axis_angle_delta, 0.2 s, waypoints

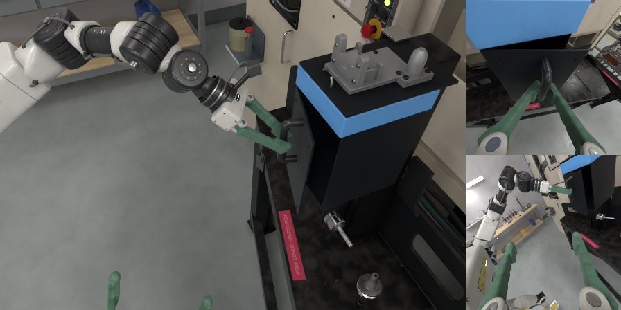R 430 -288 1453, 41 87 -28, 82 -48 -30, 124. L 760 -51 1418, 67 -45 -60, -55 -83 0, 15. Camera 434 -558 2048, 25 61 -75, 92 -38 0

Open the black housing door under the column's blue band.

right position: 0.0 0.0 0.0; rotation: -0.99 0.10 -0.11 0.1
left position: -1.4 1.6 0.0; rotation: 0.02 0.06 -1.00 8.0; gripper: 0.0
